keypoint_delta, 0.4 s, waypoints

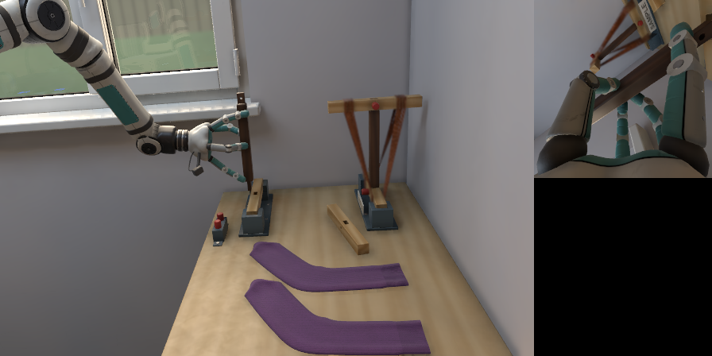R -94 345 1196, 99 14 5, -4 -1 100, 23, tips 0 -21 145, 94 -30 144, 12 14 145, -12 15 145, -89 -29 145. Base. Camera 563, -3 35 93, 100 8 0

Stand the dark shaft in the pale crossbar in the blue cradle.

R513504498500502518500503488t500530478i500500500m504478490r495478491l499500499 B500500500
